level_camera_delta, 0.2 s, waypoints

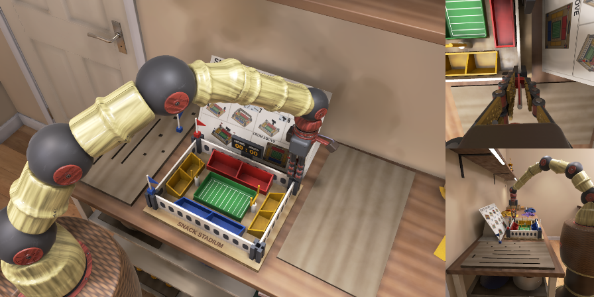R 212 962 724, 0 100 0, 49 0 87, 17. Base. Camera 1085, -1 76 65, 100 1 0

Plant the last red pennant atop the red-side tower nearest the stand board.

R500506500500500500483 B500501500
